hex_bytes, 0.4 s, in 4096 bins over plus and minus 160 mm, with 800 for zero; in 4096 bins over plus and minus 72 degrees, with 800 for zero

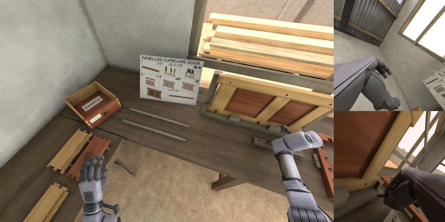R 732 680 297, 35 92 16, 91 -38 19, 7, tips 15 36 124, 21 59 126, 5 58 125, -12 42 56, -27 39 51. L -271 580 150, -5 17 98, 1 98 -17, 62, tips 15 -8 124, 24 -85 125, 5 -86 125, -14 -86 122, -36 -86 109. Base. Head -3 54. Camera 752, 0 81 59, 100 0 0

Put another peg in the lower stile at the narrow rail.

90F7A88A2803AA7AABFFF8008008008008008008008008008008008007FD80C7F78008008008008008005B3800800800800800800800800800800800800800800800800800800800800
